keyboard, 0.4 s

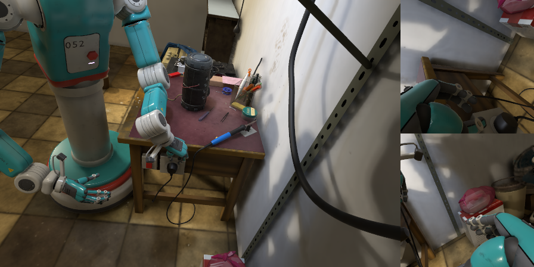R -198 552 392, 73 34 59, 63 0 -78, 63, tips 10 -8 81, 14 69 82, 3 70 83, -8 70 80, -19 69 68. L -3 503 467, -9 96 27, -99 -10 3, 14, tips 10 -19 82, 15 -43 83, 3 -42 82, -6 -26 44, -14 -26 39. Camera 928, 9 64 76, 99 -14 0

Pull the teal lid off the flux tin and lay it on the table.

L> d13 r70 s5 k5 q8 l5 z16 thumb 0 6 0 index 0 -6 0 middle 0 -6 0
